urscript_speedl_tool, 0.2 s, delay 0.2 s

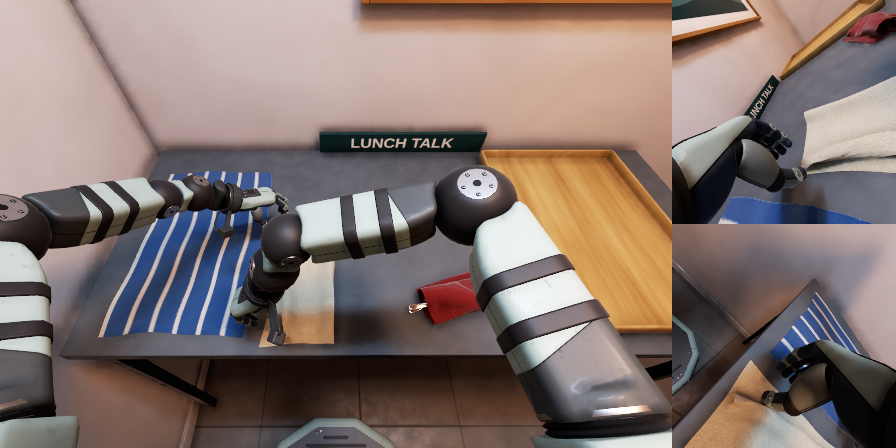R -138 591 219, 25 97 -1, -96 25 9, 30, tips 13 18 104, 17 61 105, 4 61 105, -11 61 102. L -141 594 465, 28 96 1, -78 23 -58, 30, tips 13 -18 104, 17 -61 105, 3 -60 106, -10 -61 102. Base. Head 0 53. Camera 652, 0 80 61, 100 0 0

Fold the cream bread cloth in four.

speedl(in_tool([-0.009, -0.043, -0.023, -0.34, 0.12, 0.41]), a=5) # right
rq_move(157) # right
set_thumb([0.000, 0.000, 0.000]) # right
set_index([0.000, 0.000, 0.000]) # right
set_middle([0.000, 0.000, 0.000]) # right
set_ring([0.000, 0.000, 0.000]) # right
speedl(in_tool([0.074, 0.039, -0.028, -0.44, -0.25, -0.21]), a=5) # left
rq_move(158) # left
set_thumb([0.000, 0.000, 0.000]) # left
set_index([0.000, 0.000, 0.000]) # left
set_middle([0.000, 0.000, 0.000]) # left
set_ring([0.000, 0.000, 0.000]) # left
set_base([0.000, 0.000, 0.00])
set_head([0.00, 0.00])
